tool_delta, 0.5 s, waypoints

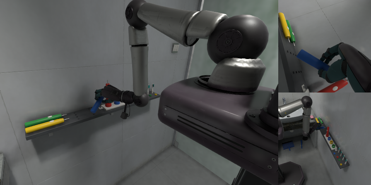R -190 308 651, -60 57 56, -75 -64 -15, 21, tips 15 29 124, 24 65 126, 6 65 125, -10 42 56, -22 42 51. Base. Camera 415, 2 37 93, 100 -6 0

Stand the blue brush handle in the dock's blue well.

R435469490457488445485t502524491i498487495m499491495r500500500l501500501 B500500500
